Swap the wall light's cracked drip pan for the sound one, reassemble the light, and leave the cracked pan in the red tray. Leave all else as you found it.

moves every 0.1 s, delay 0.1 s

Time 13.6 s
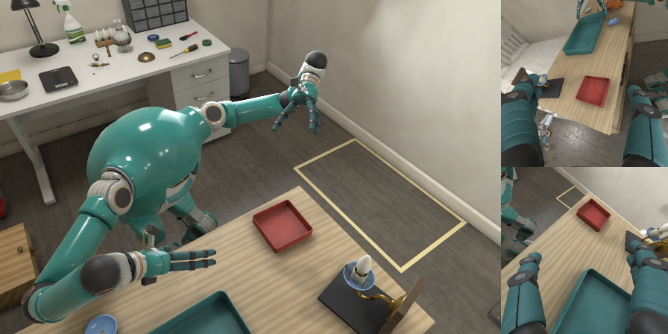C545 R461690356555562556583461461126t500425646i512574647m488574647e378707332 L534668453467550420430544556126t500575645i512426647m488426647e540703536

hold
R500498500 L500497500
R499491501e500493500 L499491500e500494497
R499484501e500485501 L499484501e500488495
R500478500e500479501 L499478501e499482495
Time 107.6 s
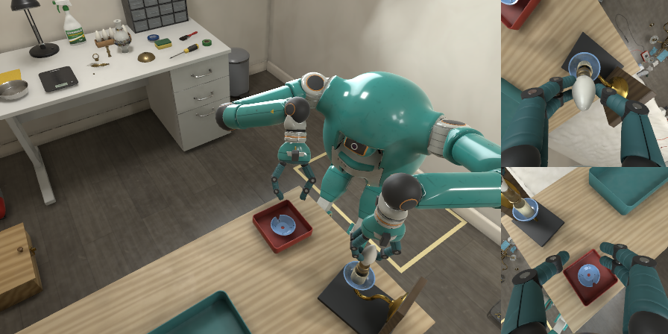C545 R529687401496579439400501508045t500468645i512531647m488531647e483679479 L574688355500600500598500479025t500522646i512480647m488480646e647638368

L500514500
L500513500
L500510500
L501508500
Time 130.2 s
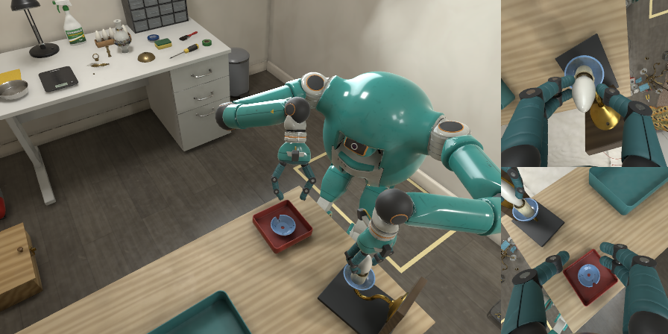C545 R529687401496579439400501508045t500468645i512531647m488531647e483678479 L574698355500600500597500524033t500527645i512477647m488476647e647655363

Lt500502500m500496499
hold
hold
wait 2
L500500500500489500500
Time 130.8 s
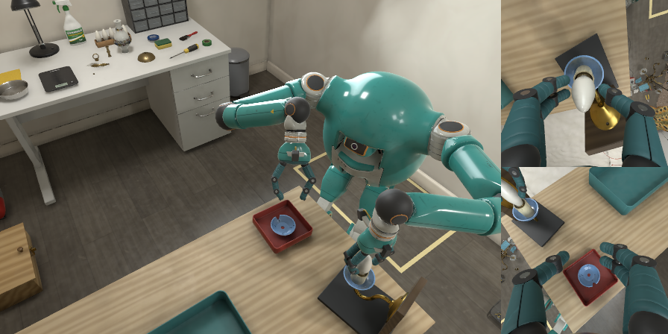C545 R529687401496579439400501508045t500468645i512531647m488531647e483678479 L574698355500600501597500524041t500530645i512471647m488471646e647655362

L500500500500468500500
L500500500500453500500
L500500500500449500500
L500500500499449500500e500495501
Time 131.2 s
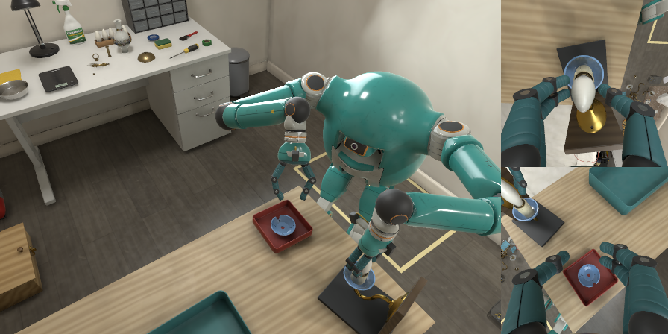C545 R529687401496579439400501508045t500468645i512531647m488531647e483678479 L574699355500600501572500569041t500530645i512471647m488471646e647655363

L500500500499449500500
L500500500500448500500
L500500499500448500500e501496501
L500500499499449500500
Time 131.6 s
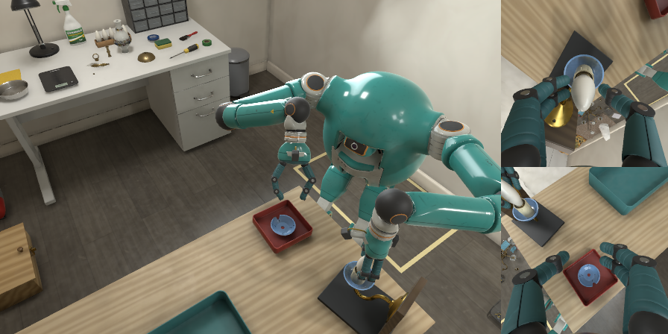C545 R529687401496579439400501508045t500468645i512531647m488531647e483678479 L574699355500600500502500600041t500530645i512471647m488471646e647653363

L500500500499449500500
L500500501500449501500e503496501
L500499500500449501500
L500500500500449500500
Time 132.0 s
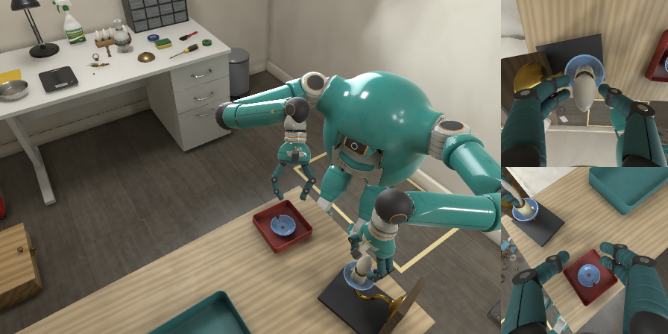C545 R529687401496579439400501508045t500468645i512531647m488531647e483678479 L574699355499600500431500573041t500530645i512471647m488471646e647651363

L500500500500448500500
L500500500499448500500e501493502
L500500500499449500500
L500500500500449500500
